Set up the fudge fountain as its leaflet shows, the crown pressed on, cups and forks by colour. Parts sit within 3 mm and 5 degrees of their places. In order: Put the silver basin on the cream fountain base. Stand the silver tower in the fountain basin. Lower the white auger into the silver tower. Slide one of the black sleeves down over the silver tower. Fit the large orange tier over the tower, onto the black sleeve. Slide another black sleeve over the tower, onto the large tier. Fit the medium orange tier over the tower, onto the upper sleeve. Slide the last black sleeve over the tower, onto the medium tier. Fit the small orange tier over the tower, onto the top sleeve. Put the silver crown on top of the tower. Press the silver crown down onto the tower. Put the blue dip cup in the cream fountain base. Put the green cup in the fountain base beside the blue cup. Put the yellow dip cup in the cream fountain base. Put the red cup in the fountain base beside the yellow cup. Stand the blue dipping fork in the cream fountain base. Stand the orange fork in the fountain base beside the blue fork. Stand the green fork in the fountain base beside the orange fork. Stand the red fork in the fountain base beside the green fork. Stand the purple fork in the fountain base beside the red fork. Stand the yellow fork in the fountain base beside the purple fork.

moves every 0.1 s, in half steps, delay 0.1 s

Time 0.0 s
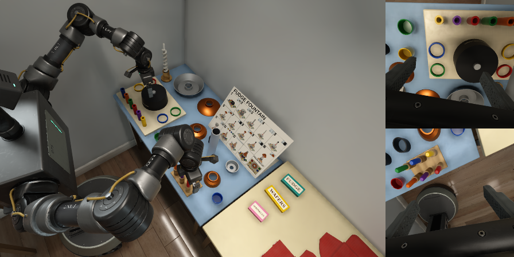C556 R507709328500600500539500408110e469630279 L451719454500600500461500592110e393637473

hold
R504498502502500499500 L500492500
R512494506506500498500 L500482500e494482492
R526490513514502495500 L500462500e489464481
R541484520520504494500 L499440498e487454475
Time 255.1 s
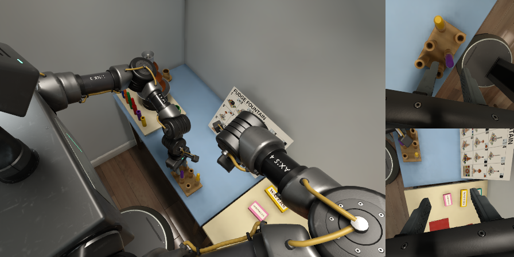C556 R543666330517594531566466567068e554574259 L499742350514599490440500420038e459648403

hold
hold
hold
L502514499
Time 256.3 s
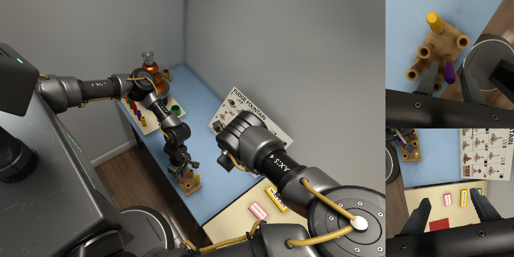C556 R543666330517594531566466567068e554574259 L500755349514598490440500420038e458656399

L498500501500500500471
hold
hold
hold
hold
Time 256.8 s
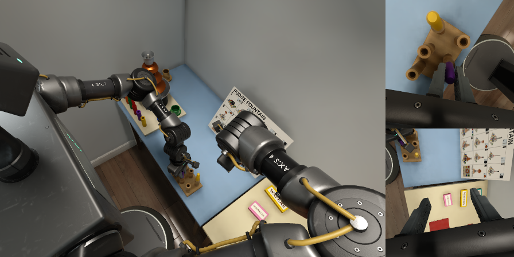C556 R543666330517594531566466567068e554574259 L500755349514598490440500420015e458656400

hold
L500500500500500500494
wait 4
L499486498
L499468498e507474507
L500446500
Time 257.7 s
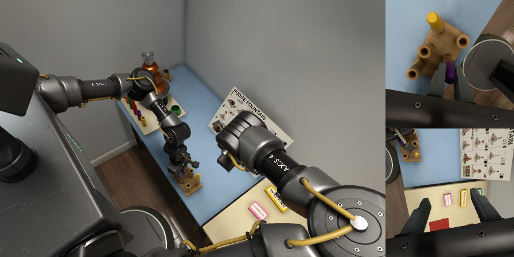C556 R543666330517594531566466567068e554574259 L500752349514598490440500420015e458654400

L500432500
L500424500
L500422500
L498426504501498502500
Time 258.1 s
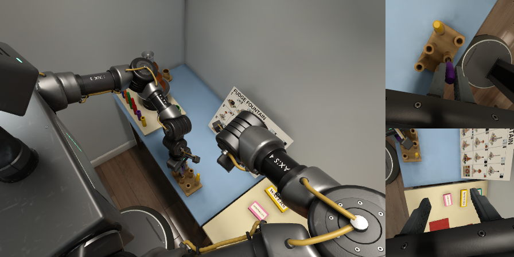C556 R543666330517594531566466567068e554574259 L500738349514598490440500420015e460645404

L492432510501494502500
L476446536500488500500
L458458563498480501500
L443472583498474501500
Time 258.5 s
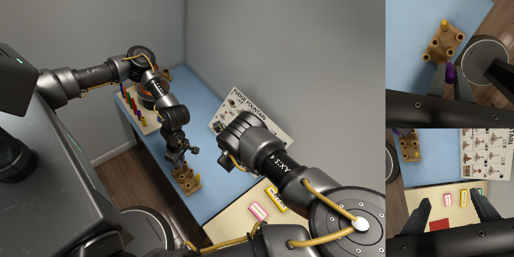C556 R543666330517594531566466567068e554574259 L496726356515599491447500415015e456636411

L436482593500472500500
L433488600500472500500
L432490598500472500500e402478570
L433492597500472500500
